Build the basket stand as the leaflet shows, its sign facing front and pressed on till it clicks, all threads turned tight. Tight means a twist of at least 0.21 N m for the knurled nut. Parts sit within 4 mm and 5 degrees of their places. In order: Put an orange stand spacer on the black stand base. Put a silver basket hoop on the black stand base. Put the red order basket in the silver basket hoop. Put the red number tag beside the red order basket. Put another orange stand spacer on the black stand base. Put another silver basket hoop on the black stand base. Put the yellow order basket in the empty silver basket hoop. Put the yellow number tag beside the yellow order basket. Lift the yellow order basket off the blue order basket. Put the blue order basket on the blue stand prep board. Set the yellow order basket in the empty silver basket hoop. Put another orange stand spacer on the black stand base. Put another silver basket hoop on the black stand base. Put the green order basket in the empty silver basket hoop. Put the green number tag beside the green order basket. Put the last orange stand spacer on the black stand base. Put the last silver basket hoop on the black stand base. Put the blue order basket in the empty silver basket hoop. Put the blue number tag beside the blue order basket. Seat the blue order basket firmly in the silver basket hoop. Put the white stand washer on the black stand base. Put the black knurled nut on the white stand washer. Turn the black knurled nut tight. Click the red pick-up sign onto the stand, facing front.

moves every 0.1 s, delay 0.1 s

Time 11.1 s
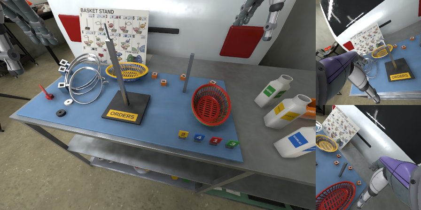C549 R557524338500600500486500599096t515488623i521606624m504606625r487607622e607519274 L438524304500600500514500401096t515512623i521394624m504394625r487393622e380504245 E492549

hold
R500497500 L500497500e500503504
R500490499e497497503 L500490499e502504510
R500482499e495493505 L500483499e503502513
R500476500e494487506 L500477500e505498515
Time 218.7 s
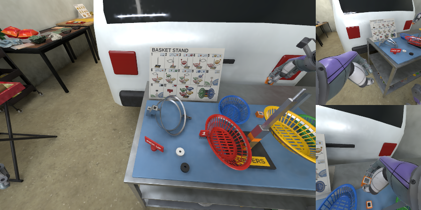C544 R622569362474594521563500577022t516527624i524563625m506564625r490543556e618529257 L403580263549587492484500401015t515468625i524439625m507438625r490460566e383522172 E489544

hold
hold
hold
hold
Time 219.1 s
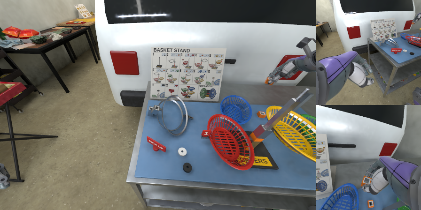C544 R622569362474594521563500577022t516527624i524563625m506564625r490543556e617529258 L403580263549587492484500401015t515468625i524439625m507438625r490460566e381522172 E489544

hold
hold
hold
hold
E486500
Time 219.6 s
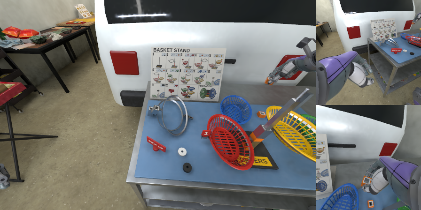C544 R622569362474594521563500577022t516527624i524563625m506564625r490543556e617529257 L403580263549587492484500401015t515468625i524439625m507438625r490460566e382522172 E489544

E459500
E425500
E394500
E373500
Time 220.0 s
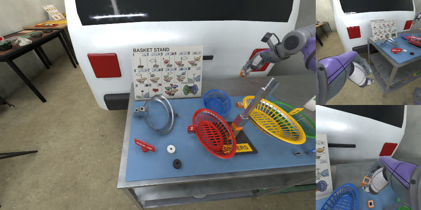C544 R601569379471594517552500586022t516527624i524563625m506564625r490543556e611529275 L399580249550587499499500400015t515468625i524439625m507438625r490460566e391522156 E481544

E364500
E369500
E386500
E417500
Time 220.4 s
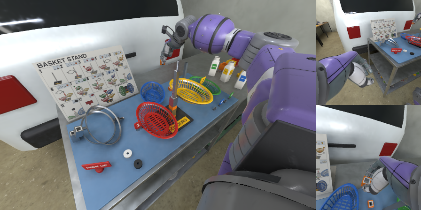C544 R491569413466594497491500600022t516527624i524563625m506564625r490543556e561529334 L405580188541587529558500419015t515468625i524439625m507438625r490460566e453522109 E444544

E453500
hold
hold
hold
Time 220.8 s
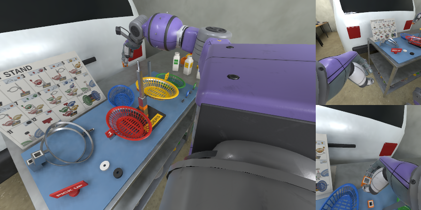C544 R451569408468594490470500595022t516527624i524563625m506564625r490543556e536529346 L415580170534587537574500433015t515468625i524439625m507438625r490460566e479522102 E432544

hold
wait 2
R504493492500499500500
R509484483500498499500
R515474473501497499500t501520494
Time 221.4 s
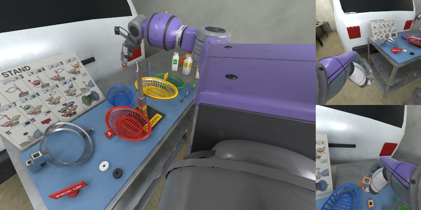C544 R450568406468594489469500595022t516527624i524563625m506564625r490543556e537529346 L415580169533587537575500433015t515468625i524439625m507438625r490460566e480522102 E431544

R518468466501497498500
R520466463501496498500
R519467463500495498500
R519468463500493499500
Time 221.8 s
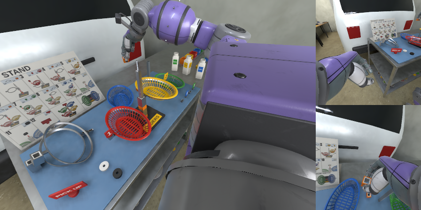C544 R456557394470595490465499594022t515527624i524563625m506564625r490543556e548527342 L415580169533587537575500433015t515468625i524439625m507438625r490460566e480522102 E431544

R519470463500492499500
R518474463499490499500
R518476462499488499500e516505492
R518479462499486500500e515504491
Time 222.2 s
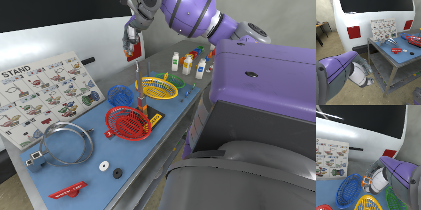C544 R466543376473595488454498589022t515527624i524563625m506564625r490543556e557527338 L415580169533587537575500433015t515468625i524439625m507438625r490460566e480522102 E431544

R517481461498484501500e515505491
R516484462498482501500
R516487463498481501500
R513494469498484501500
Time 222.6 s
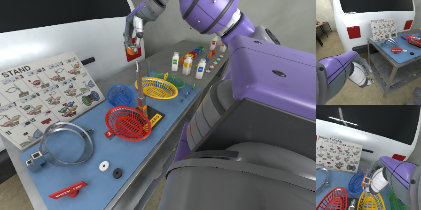C544 R474534359475595481435498576022t515527624i524563625m506564625r490543556e563529334 L415580169533587537575500433015t515468625i524439625m507438625r490460566e480522102 E431544

R510501476498487501500
R506503486499492500500
hold
hold
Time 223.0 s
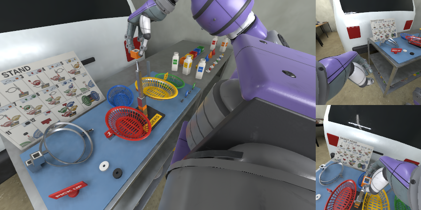C544 R478534348479595476422499563022t515527624i524563625m506564625r490543556e568531330 L415580169533587537575500433015t515468625i524439625m507438625r490460566e480522102 E431544

hold
R499505500
R499512500500501500500
R499519500
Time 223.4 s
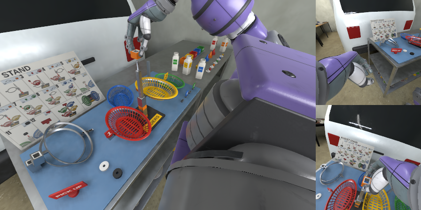C544 R478535348479595475422499563022t515527624i524563625m506564625r490543556e568531330 L415580169533587537575500433015t515468625i524439625m507438625r490460566e480522102 E431544

R500523500500501500500t503520494i498489497
R500522500
R500519500e505505495
R500519500
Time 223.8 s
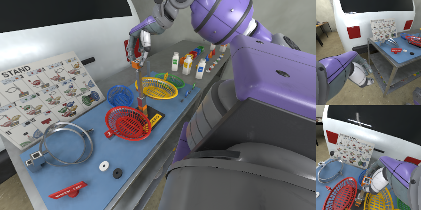C544 R478543348479595475423499563022t515527624i524563626m506564625r490543556e572532327 L415580169533587537575500433015t515468625i524439625m507438625r490460566e480522102 E431544

R500521500
R500529500
R500539500
R500543500e509505491
